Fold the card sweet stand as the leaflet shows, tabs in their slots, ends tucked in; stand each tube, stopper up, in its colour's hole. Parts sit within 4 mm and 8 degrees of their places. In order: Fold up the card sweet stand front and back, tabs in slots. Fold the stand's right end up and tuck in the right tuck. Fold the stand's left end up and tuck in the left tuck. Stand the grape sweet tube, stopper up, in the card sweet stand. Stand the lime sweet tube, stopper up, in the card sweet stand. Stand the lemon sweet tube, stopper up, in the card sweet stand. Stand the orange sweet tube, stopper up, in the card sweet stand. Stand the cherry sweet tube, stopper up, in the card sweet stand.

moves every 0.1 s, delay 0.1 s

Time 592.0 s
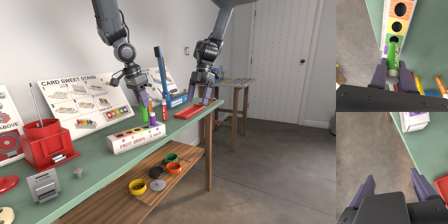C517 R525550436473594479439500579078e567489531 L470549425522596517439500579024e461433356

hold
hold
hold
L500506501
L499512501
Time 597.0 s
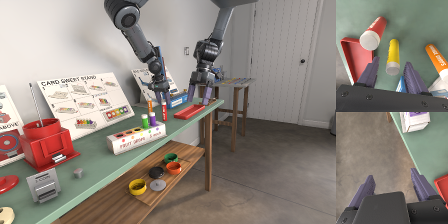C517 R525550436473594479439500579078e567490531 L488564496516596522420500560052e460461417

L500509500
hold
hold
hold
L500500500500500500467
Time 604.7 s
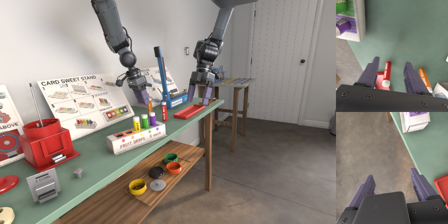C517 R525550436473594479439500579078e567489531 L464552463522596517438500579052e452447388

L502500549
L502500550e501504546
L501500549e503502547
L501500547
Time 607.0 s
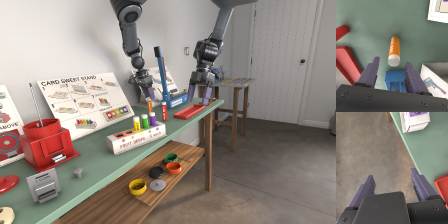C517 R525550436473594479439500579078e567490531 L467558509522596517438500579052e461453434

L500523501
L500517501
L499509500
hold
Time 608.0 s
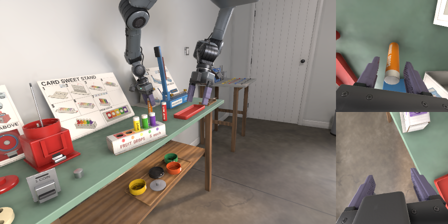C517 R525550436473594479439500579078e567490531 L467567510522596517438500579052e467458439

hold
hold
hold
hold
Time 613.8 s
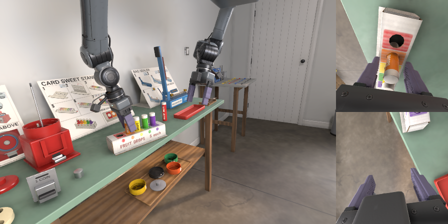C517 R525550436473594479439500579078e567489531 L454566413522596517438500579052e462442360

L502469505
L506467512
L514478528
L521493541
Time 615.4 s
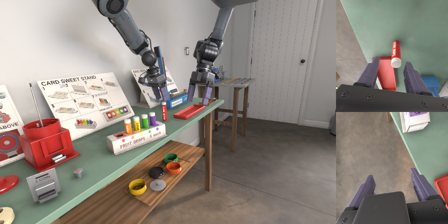C517 R525550436473594479439500579078e567489531 L486553474522596517438500579052e455454397

L505500510
hold
hold
hold
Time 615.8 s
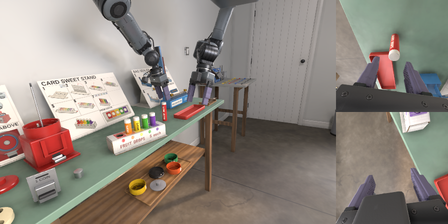C517 R525550436473594479439500579078e567489531 L489553479522596517438500579052e456456402

L500509500
L500519501
L500525501
L500527501
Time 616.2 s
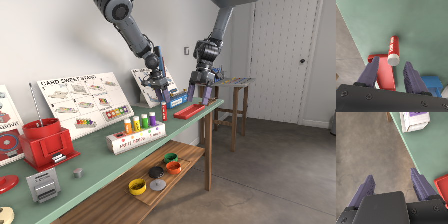C517 R525550436473594479439500579078e567489531 L489557479522596517438500579052e457458403

L499524500
L500517500
L500509500
hold
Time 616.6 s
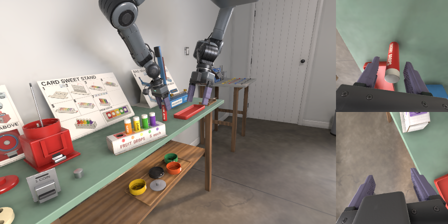C517 R525550436473594479439500579078e567489531 L489567479522596517438500579052e460462405

L500500500
hold
L500500500500500500467
hold
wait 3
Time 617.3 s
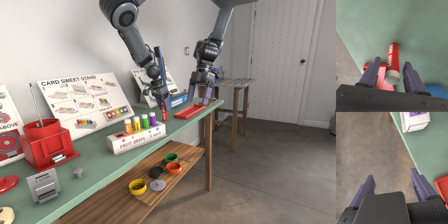C517 R525550436473594479439500579078e567489531 L489568479522596517438500579042e460462405

hold
L500497500
L500485500
L498472498
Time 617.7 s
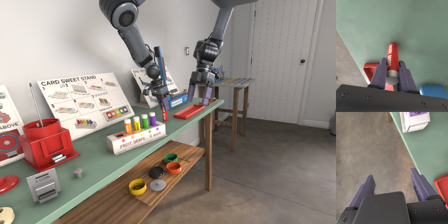C517 R525550436473594479439500579078e567489531 L489567479522596517438500579024e460462405

L491463492e486479484
L485460483e485475477
L477470472e489477468
L471484464e494480463
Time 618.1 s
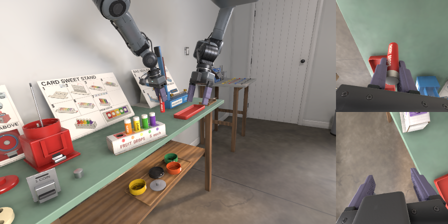C517 R525550436473594479439500579078e567489531 L486552476521596517438500579024e455454398

L467494460e498481462
L466498459e501483464
L466500459e503484466
L466501459e504484469
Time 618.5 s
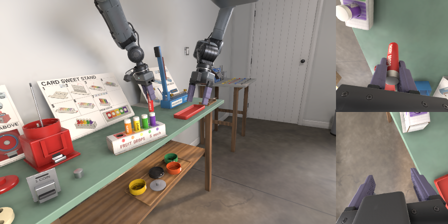C517 R525550436473594479439500579078e567489531 L473548461522596517438500579024e453446382

L466500459e505485472
L466500459e505486475
L467500458e505486478
L470501458
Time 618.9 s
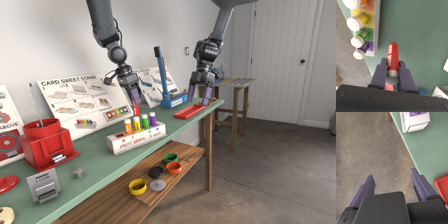C517 R525550436473594479439500579078e567490531 L456548441522596517438500579024e455439370

L478502458
L487504458
L496505460
L502505462
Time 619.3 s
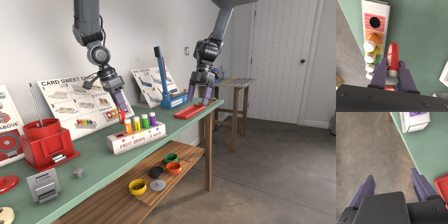C517 R525550436473594479439500579078e567490531 L446549423522596517438500579024e458435360

L504504467
L504504475
L503502486
hold
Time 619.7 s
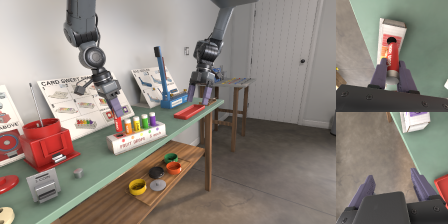C517 R525550436473594479439500579078e567490531 L447551408522596517438500579024e463432353

L499500500
hold
L500501500
L499506500
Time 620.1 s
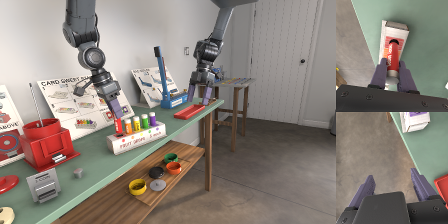C517 R525550436473594479439500579078e567490531 L447551407522596517438500579024e463432352

L499512500
L500514501
L500514500
L500518500
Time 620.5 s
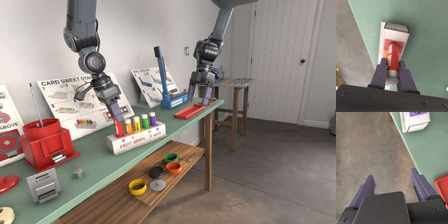C517 R525550436473594479439500579078e567490531 L447555407522596517438500579024e463435354

L500523500
L501523500
L500518500
L500510500
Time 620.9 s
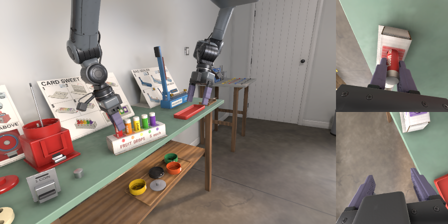C517 R525550436473594479439500579078e567490531 L447563407522596517438500579024e462440358

hold
hold
L500500500501500500528
hold
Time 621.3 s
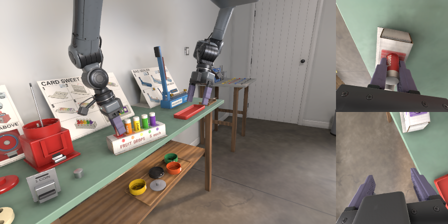C517 R525550436473594479439500579078e567490531 L447567407522596517438500579024e462442360

L500500500500500500500
hold
hold
hold
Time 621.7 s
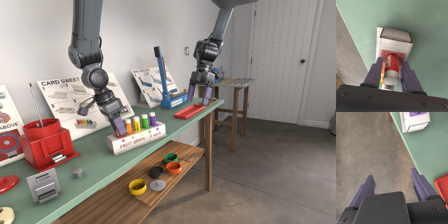C517 R525550436473594479439500579078e567490531 L447567407522596517438500579039e462442359

L500498500
L500488500
L499477499e500484490
L500467495e501476485
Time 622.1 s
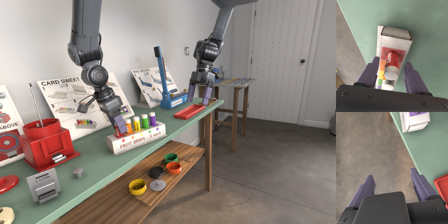C517 R525550436473594479439500579078e567490531 L447565407522596517438500579052e462440358

L502462491e507475479
L506466478
L510475466
L511483460
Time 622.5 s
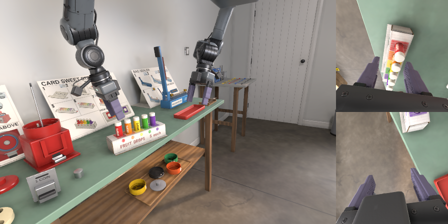C517 R525550436473594479439500579078e567489531 L448548400521596517438500579052e465430349

L511488461
L509492470
L506495479
L503497489
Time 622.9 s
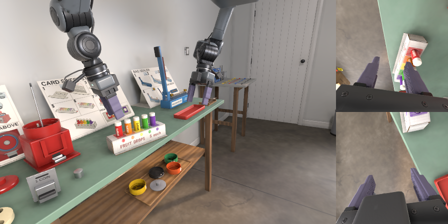C517 R525550436473594479439500579078e567489531 L452543385521596517438500579052e473422339

hold
hold
hold
hold
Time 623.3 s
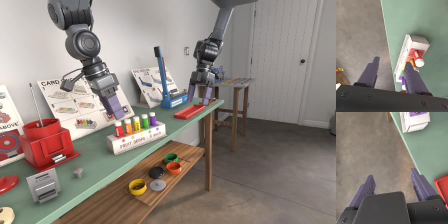C517 R525550436473594479439500579078e567489531 L453543383522596517439500579052e475421338

hold
hold
hold
hold
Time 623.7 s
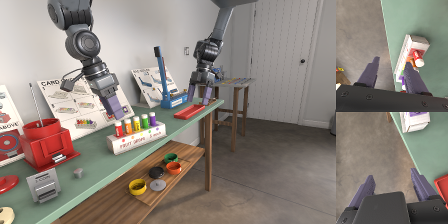C517 R525550436473594479439500579078e567489531 L453543383522596517438500579052e475421338

hold
hold
hold
hold
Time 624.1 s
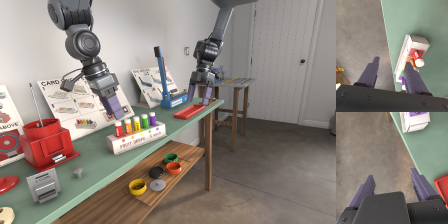C517 R525550436473594479439500579078e567489531 L452543383522596517438500579052e475421338

done
